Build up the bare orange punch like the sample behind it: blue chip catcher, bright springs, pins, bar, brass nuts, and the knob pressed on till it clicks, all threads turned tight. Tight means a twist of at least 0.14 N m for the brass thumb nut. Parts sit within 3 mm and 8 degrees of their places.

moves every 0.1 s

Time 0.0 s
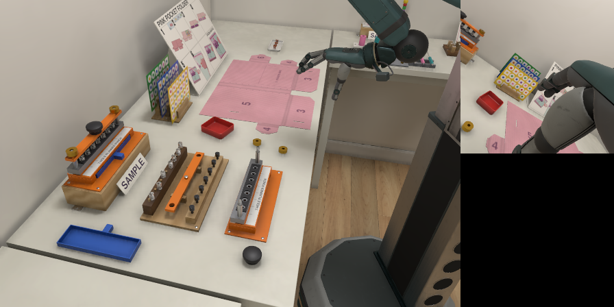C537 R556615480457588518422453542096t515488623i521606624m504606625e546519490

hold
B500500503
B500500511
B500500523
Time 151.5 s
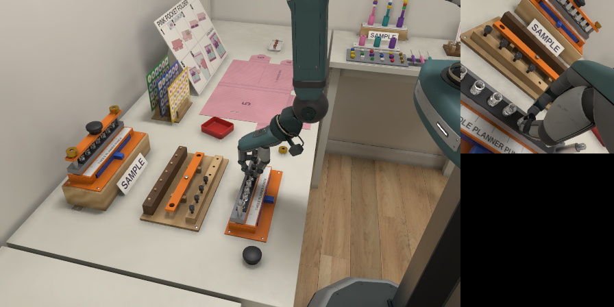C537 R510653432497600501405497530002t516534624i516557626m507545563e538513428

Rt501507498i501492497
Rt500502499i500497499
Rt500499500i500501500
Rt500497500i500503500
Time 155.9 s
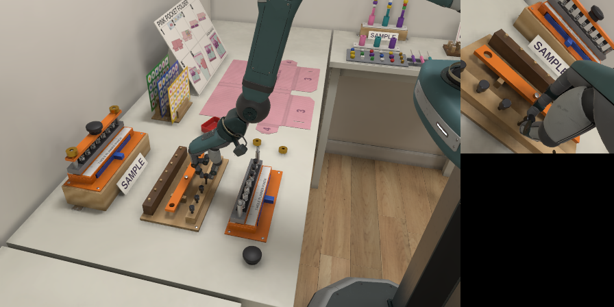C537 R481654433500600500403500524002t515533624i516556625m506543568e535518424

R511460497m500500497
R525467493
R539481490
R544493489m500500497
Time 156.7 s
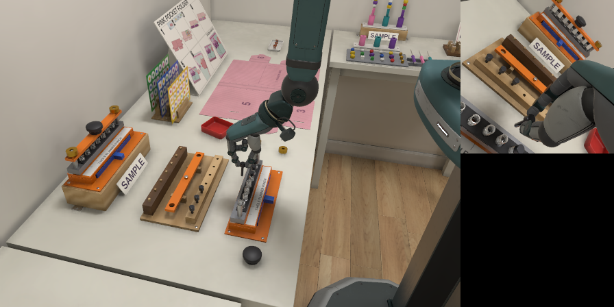C537 R505642427499600500403499524002t515533624i517556625m506544563e543502422

R506501499500500499500
hold
R501500500
hold
hold
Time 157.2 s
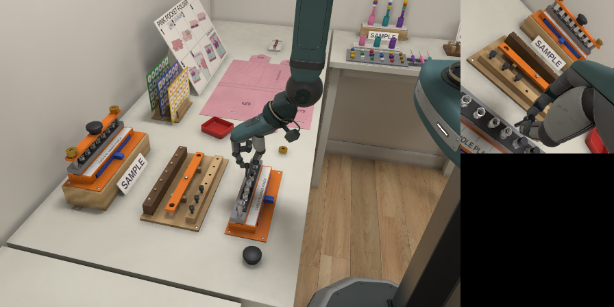C537 R506642427500600500403500524002t515533624i517556626m506544563e543502422

R503503499
R506506498
R505509498
R503510499
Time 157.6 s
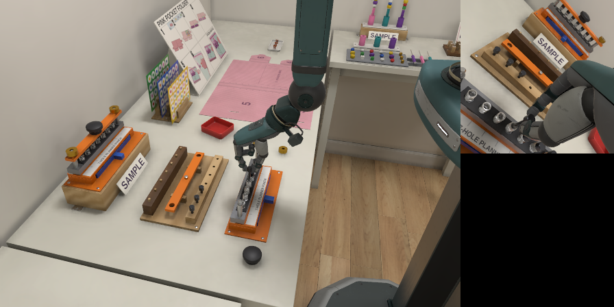C537 R508645426500600500403500524002t515533624i517556626m506544563e542504422

R501511500
R501512501
R500511501
R500509500
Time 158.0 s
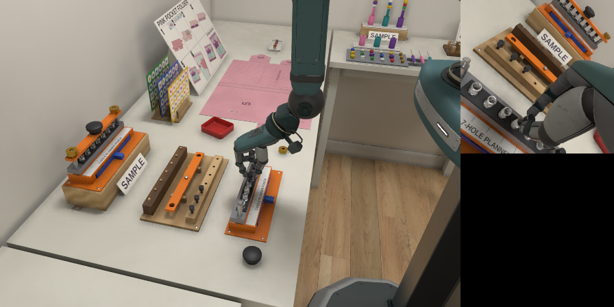C537 R508650426500600500403500524002t515533624i517556626m506544563e539508423

R500510500
R501511500
R500507500
hold
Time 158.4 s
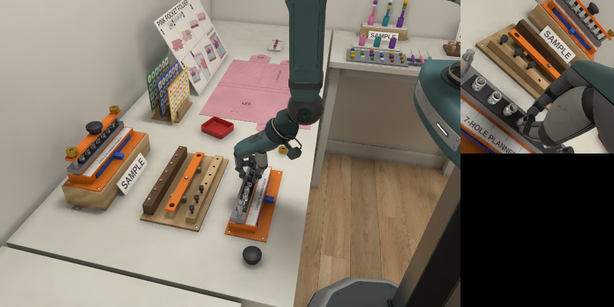C537 R508653426500600500403500524002t515533624i517556625m506544563e537512423

hold
Rt501508498i501492498
Rt500503499i500497499
Rt500499500i500501500
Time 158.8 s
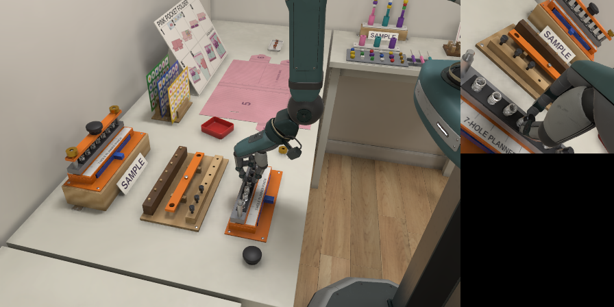C537 R508653426500600500403500524003t515532624i516556626m506544563e537512423

Rt500497500i500503500
Rt500495500i500505500
Rt500486500i499517499m500501503
Rt500490500i499514499m500499504
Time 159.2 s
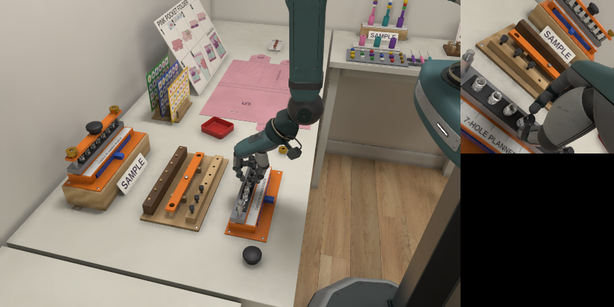C537 R508653426500600500403500524017t515523624i516567625m506545564e537512423

Rt500495500m500499508
Rm500499508
hold
Rm500500503
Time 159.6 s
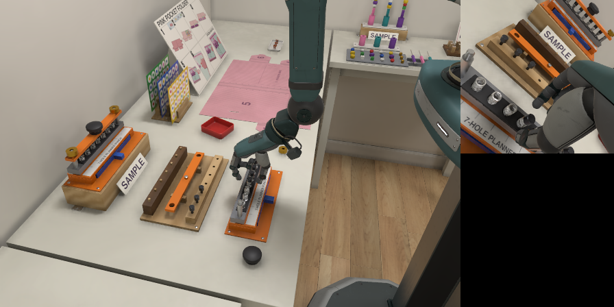C537 R508653426500600500403500524022t515521624i515573625m506543573e537512423

Rm500500502
R499499500
R495492502
R488486503
R472489506
